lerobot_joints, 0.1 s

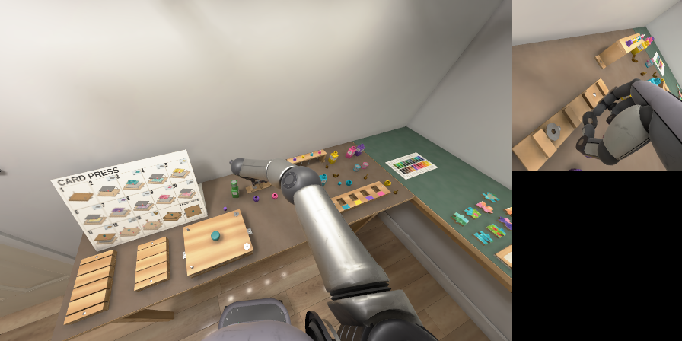R joints 90 -2 42 49 88 71 -58, 613 -70 851, 0 0 -100, 44 -90 0, 9, tips 15 24 91, 15 52 92, 6 38 54, -8 35 49. Torso joints 824. Base. Head -5 49. Camera 130 -8 1494, 66 -6 -75, -9 -100 0
{"j1.pos": 90.4, "j2.pos": -2.0, "j3.pos": 41.8, "j4.pos": 49.3, "j5.pos": 87.9, "j6.pos": 70.7, "j7.pos": -58.3, "grip.pos": 11, "thumb_x.pos": 14.8, "thumb_y.pos": 23.6, "thumb_z.pos": 91.2, "index_x.pos": 15.3, "index_y.pos": 51.8, "index_z.pos": 91.7, "middle_x.pos": 5.6, "middle_y.pos": 37.9, "middle_z.pos": 54.3, "ring_x.pos": -8.1, "ring_y.pos": 34.8, "ring_z.pos": 48.6, "t1.pos": 824.1, "forward.pos": 0.0, "left.pos": 0.0, "turn_left.pos": 0.0, "pan.pos": -5.0, "tilt.pos": 48.7}

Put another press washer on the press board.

{"j1.pos": 93.9, "j2.pos": -6.1, "j3.pos": 46.1, "j4.pos": 53.8, "j5.pos": 96.4, "j6.pos": 85.7, "j7.pos": -39.2, "grip.pos": 0, "thumb_x.pos": 15.0, "thumb_y.pos": 27.0, "thumb_z.pos": 88.7, "index_x.pos": 16.0, "index_y.pos": 46.6, "index_z.pos": 89.4, "middle_x.pos": 5.7, "middle_y.pos": 37.9, "middle_z.pos": 54.2, "ring_x.pos": -8.1, "ring_y.pos": 34.8, "ring_z.pos": 48.5, "t1.pos": 824.1, "forward.pos": 0.0, "left.pos": 0.1, "turn_left.pos": 0.0, "pan.pos": -5.0, "tilt.pos": 48.7}
